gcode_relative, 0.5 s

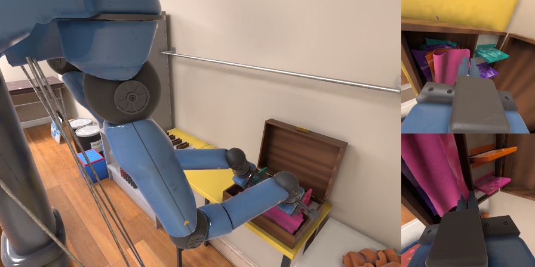R 623 -272 75, 57 5 -82, 82 7 57, 6. L 604 -83 74, 57 5 -82, 82 7 57, 6. Base. Camera -39 -566 693, 55 71 -44, 79 -61 1

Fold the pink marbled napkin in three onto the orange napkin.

T1 G91 G1 X-33.1 Y-3.0 Z-7.2 A0.0 B0.0 C0.0 S0.2
T2 G91 G1 X-33.2 Y-2.6 Z-7.2 A0.0 B0.0 C0.0 S0.0
